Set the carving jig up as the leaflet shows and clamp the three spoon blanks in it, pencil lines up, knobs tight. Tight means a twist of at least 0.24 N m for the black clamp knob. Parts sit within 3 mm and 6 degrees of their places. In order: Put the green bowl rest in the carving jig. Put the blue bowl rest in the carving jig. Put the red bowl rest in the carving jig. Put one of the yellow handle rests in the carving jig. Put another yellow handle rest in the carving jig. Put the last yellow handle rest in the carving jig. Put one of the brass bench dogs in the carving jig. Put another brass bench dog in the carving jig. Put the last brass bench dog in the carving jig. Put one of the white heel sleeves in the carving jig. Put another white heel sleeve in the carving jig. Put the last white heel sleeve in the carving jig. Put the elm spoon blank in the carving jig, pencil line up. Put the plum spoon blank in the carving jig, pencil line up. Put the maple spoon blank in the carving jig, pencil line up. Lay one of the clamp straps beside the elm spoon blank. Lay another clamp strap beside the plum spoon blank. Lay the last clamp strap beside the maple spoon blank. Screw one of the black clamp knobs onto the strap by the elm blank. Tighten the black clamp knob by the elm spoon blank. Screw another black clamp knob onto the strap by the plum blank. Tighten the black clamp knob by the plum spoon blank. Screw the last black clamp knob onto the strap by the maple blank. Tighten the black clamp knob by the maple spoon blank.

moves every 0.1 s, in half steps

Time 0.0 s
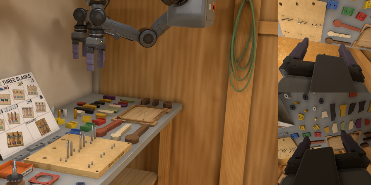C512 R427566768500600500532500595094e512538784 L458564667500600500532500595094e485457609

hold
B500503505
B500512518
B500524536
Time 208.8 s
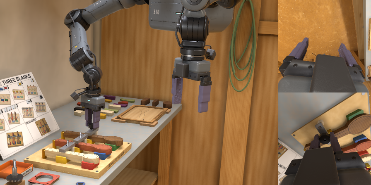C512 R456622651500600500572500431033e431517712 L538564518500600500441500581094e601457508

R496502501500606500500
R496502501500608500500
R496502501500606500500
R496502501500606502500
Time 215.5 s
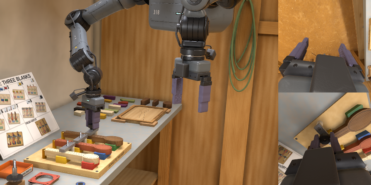C512 R457623651500600500563500422033e431518713 L538564518500600500441500581094e601457508

R494500499500606500500
R494500501500608502500
R494500501500608502500
R494500501500608502500e509506508
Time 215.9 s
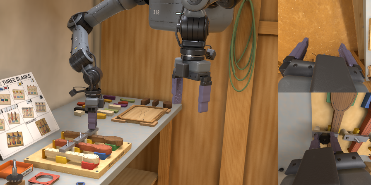C512 R457623651500600500497500400033e434521715 L538564518500600500441500581094e601457508

R493500503500608502500
R493500503500608502500
R493500503500606502500
R493500505500606502500
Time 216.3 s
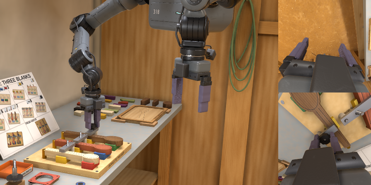C512 R457623650500600500419500441033e436523717 L538564518500600500441500581094e601457508

R495500505500608502500
R495500505500608500500e509508508
R495500505502608500500
R497500506502606500500
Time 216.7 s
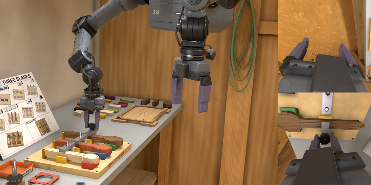C512 R456623650500600499402500519033e439526718 L538564518500600500441500581094e601458508

R497500506500606500500
R499500506502608500500
R499500506502608500500
R499500504500600500515e509506506
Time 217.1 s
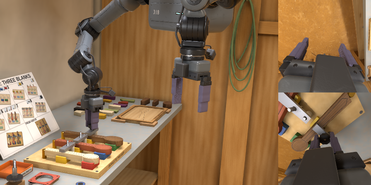C512 R456623651499600499446500584033e442529720 L538564518500600500441500581094e601457508

R499500504500562500507
hold
hold
hold
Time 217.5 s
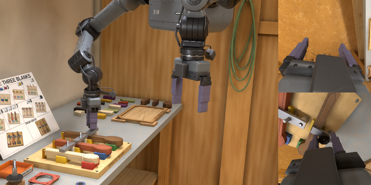C512 R456623651499600500462500593040e442529721 L538564518500600500441500581094e601457508

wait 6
R500500498
hold
hold
hold
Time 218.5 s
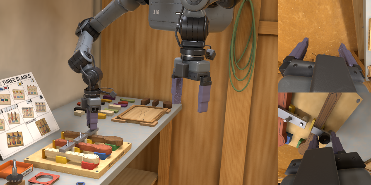C512 R456623651499600500462500592040e442529720 L538564518500600500441500581094e601457508

R500500500500454500500
R500500500500408500500
R500500500502392500500
R502500502502390500500
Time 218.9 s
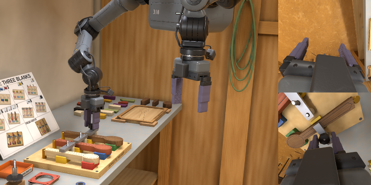C512 R456623651499600500419499559040e441528719 L538564518500600500441500581094e601457508

R502500500500390500500
R500500502500390500500e485484493
R500500500500390500500
R498500500500390500500
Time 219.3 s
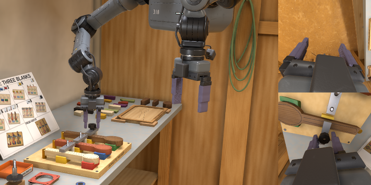C512 R456623651499600500402499480040e438525718 L538564518500600500441500581094e601457508

R500500500500390500500
R500500500500392500500
R500500500502390500500e484486487
R500500500500390500500
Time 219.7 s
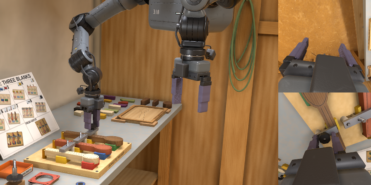C512 R456623651500600500450500413040e435522716 L538564518500600500441500581094e601457508

R500500500500390500500
R502500502500390500500
R500500498500390500500
R498498500500390500500
